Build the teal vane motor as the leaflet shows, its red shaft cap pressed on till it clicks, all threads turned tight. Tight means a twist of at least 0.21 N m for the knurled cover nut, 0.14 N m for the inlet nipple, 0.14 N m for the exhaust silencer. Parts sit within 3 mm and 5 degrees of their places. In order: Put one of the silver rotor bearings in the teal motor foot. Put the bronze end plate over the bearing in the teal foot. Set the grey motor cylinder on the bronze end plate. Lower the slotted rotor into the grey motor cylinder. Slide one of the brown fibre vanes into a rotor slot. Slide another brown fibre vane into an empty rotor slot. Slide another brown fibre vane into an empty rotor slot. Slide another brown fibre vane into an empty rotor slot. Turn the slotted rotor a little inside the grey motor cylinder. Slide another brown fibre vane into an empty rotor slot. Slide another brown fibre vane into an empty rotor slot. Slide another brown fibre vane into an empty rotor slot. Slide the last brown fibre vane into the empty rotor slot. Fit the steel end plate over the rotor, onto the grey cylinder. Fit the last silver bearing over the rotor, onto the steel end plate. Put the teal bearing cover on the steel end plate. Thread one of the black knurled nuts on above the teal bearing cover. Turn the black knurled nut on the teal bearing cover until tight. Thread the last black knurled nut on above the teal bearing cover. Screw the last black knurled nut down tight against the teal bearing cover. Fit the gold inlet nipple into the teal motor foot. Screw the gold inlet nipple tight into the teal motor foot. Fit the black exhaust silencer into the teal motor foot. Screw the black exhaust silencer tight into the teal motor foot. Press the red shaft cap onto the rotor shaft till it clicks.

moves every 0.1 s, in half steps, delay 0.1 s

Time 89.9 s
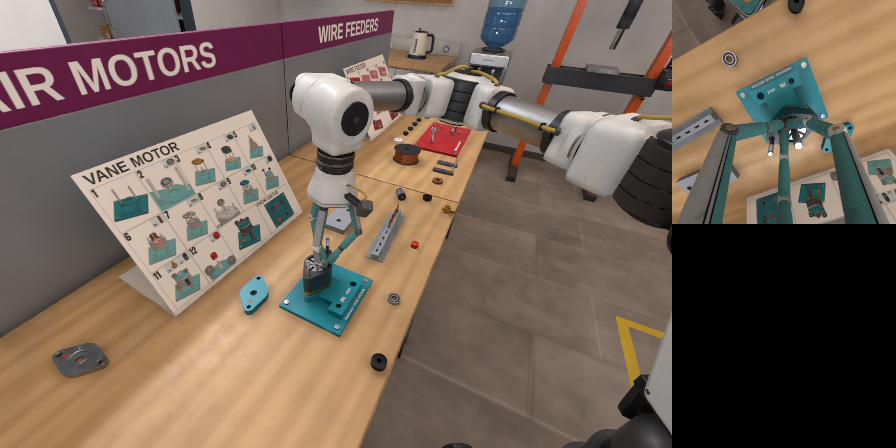C538 R502606364495600500401495488004t500493699i508505700m493505700e571543422

Rt500492500i506503500m494503500
Ri504502500
hold
hold
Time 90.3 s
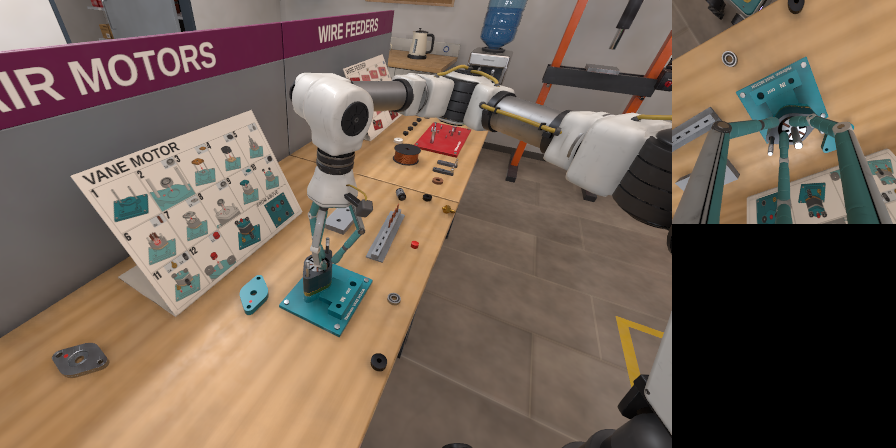C538 R502606364495600500401495488019t500484699i514508700m486508700e571543422

hold
R503478497
R501456496
R501434496
R497426497500504500500t500498500i501501500m499501500
R481438495500514494500
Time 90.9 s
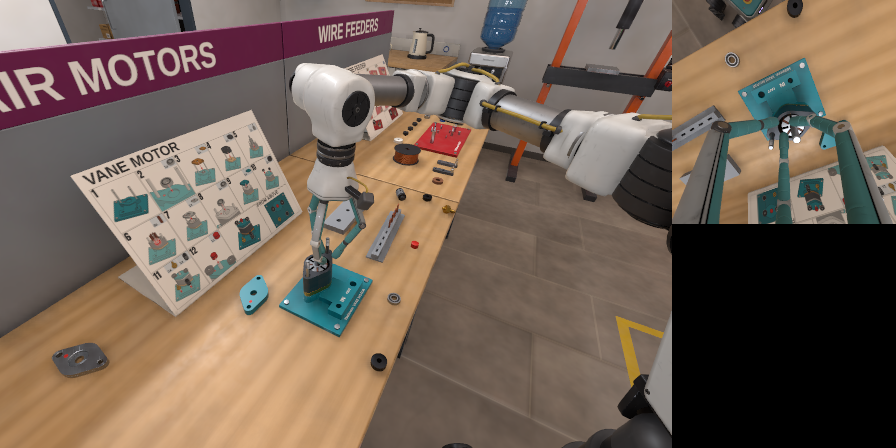C538 R502602363495600500401495488019t500484699i514508700m486508700e570541422

R466456494500522489500t500499500
R469476492500520489500
hold
hold
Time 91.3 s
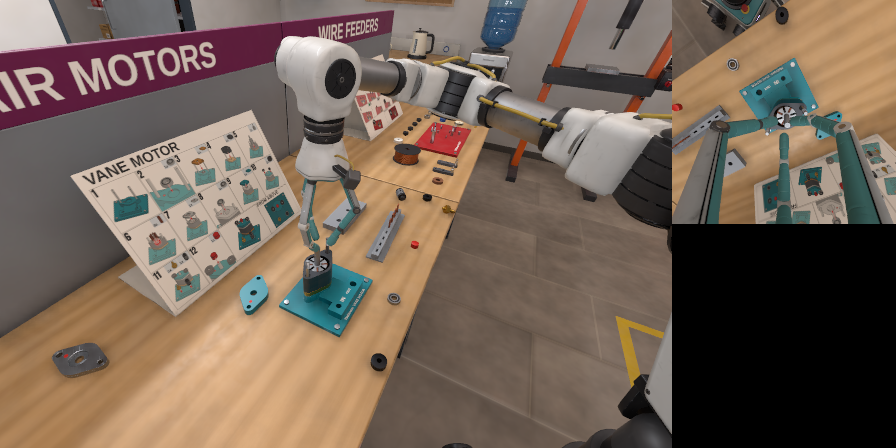C538 R498594363499600500400499497022t500482699i515509700m485509700e565539419

hold
hold
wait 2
R501504498
R501512498
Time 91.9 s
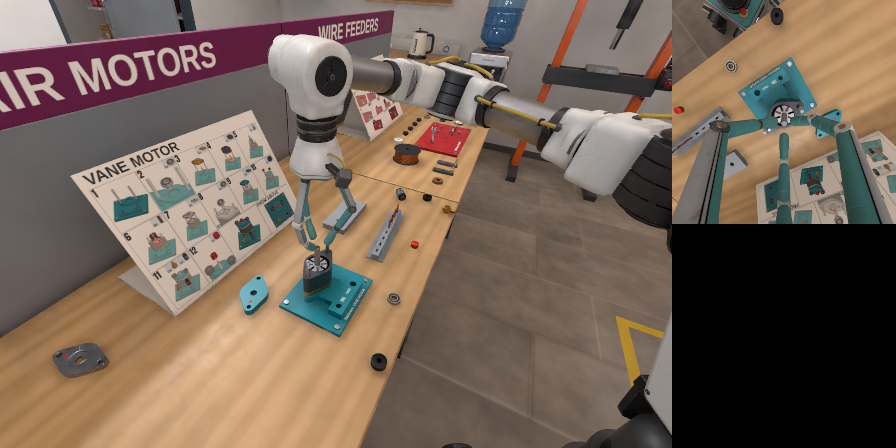C538 R497594363500600500400500499022t500482699i515509700m485509700e564539418

R501520498
R501524498
R503524499e509504505
R503520499
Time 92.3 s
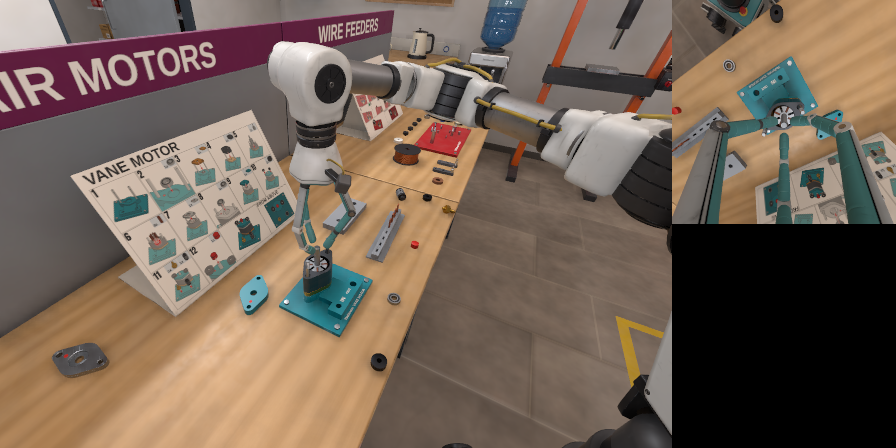C538 R497596363500600500400500499022t500482699i515509700m485509700e564540418

R503512499
hold
R501500496
Rt500503500i497498500m504498499
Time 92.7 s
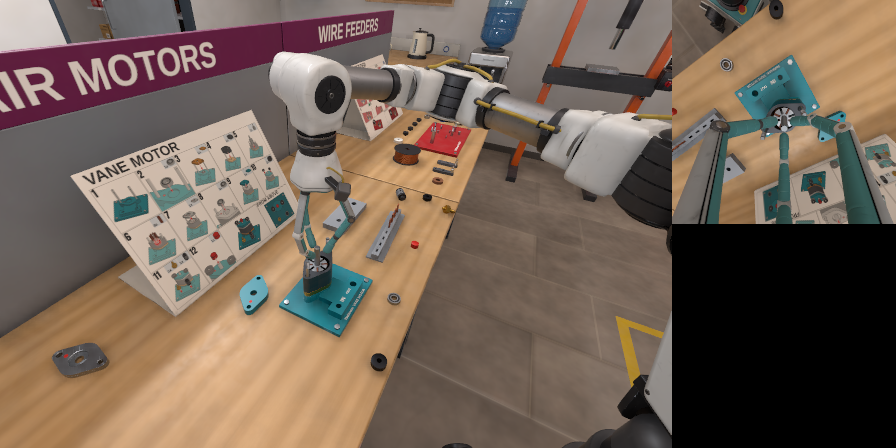C538 R497599363500600500400500499022t500482699i515509700m485509700e564540419

R501498496t500505500i495497500m505497499
R501500496t500505500m505497500
Rt500505500i496498500m503498500
Rt500503499i495497498m504497498
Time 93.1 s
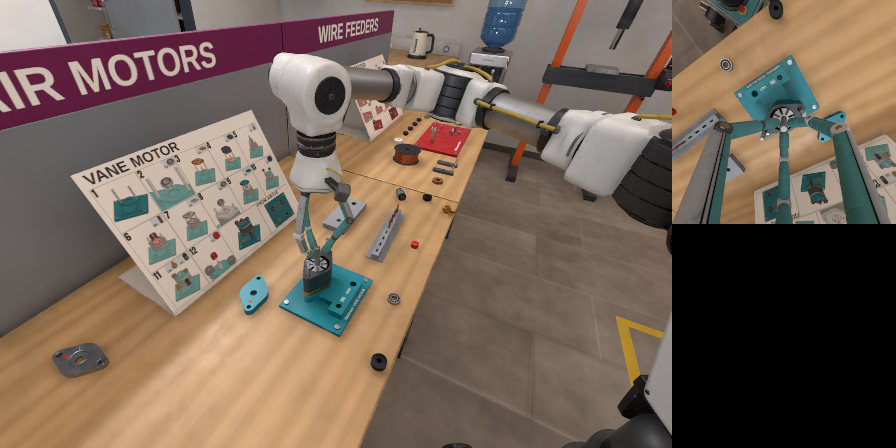C538 R497599363500600500400500499012t500487699i511506700m490506699e564540419

R503498499t500510496i487492494m513492494
Rt500515494i481489491m519489491
hold
Rt500515494i481489491m519488491
Ri480489491
hold
Ri480488491m520487491
